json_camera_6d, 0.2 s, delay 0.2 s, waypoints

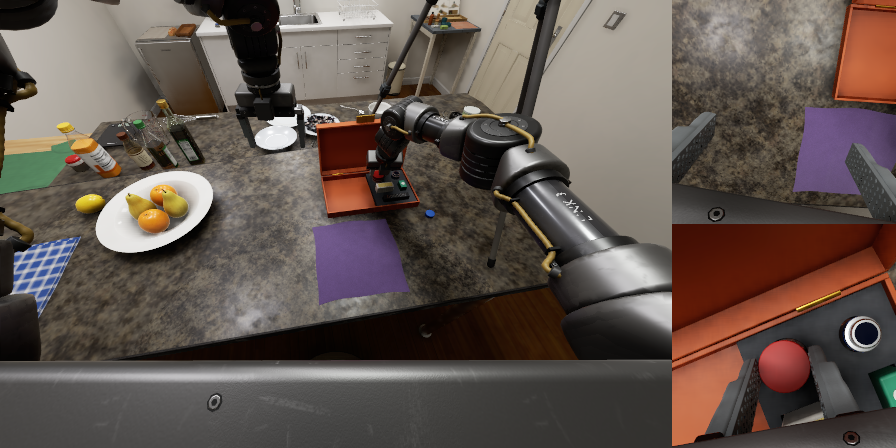R 156 -185 818, 1 23 97, 100 1 -1, 41. L -141 -198 538, 0 59 81, 100 0 0, 110. Base. Head 0 54. Camera 602, 0 -59 -81
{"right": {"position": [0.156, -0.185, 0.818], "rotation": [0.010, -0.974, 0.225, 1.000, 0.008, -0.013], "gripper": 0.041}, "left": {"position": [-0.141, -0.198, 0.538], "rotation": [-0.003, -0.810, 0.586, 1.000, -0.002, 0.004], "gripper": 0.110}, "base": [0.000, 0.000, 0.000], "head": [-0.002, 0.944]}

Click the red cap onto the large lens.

{"right": {"position": [0.156, -0.184, 0.819], "rotation": [0.008, -0.970, 0.244, 1.000, 0.006, -0.007], "gripper": 0.031}, "left": {"position": [-0.141, -0.199, 0.541], "rotation": [-0.003, -0.808, 0.589, 1.000, -0.003, 0.001], "gripper": 0.110}, "base": [0.000, 0.000, 0.001], "head": [-0.001, 0.944]}
